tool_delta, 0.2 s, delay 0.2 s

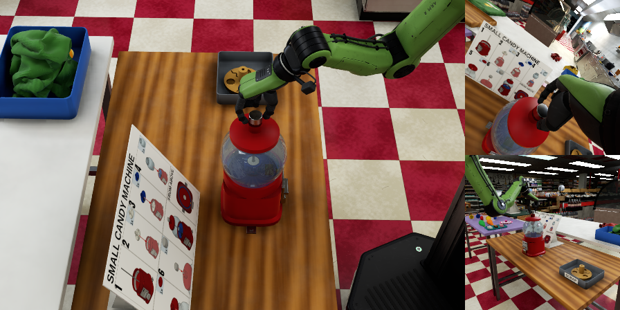R 61 1081 1011, 0 100 0, -100 0 5, 19, tips 7 23 125, 24 70 125, 6 44 69, -10 42 61. Base. Camera 1406, 1 77 64, 100 -1 0

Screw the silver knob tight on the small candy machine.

R500500500500500500481t498517499i503484498m500500499r500500500
